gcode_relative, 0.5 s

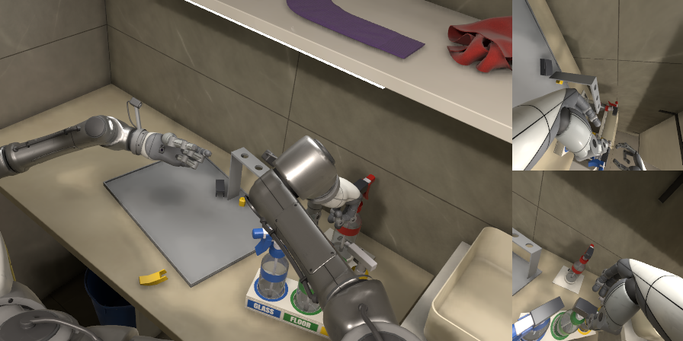R 651 -193 273, 1 0 -100, 100 -3 1, 42, tips 14 22 134, 26 80 135, 7 80 135, -11 44 71. L 629 176 227, 9 -90 42, -77 20 60, 14, tips 15 -29 134, 16 -72 136, 7 -47 80, -11 -43 71. Base. Camera 29 -606 976, 55 55 -63, 76 -65 10

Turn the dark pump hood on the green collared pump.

T1 G91 G1 X0.1 Y0.7 Z-11.9 A0.0 B0.0 C0.0 S41.6
T2 G91 G1 X0.0 Y0.0 Z0.0 A0.0 B0.0 C0.0 S14.2
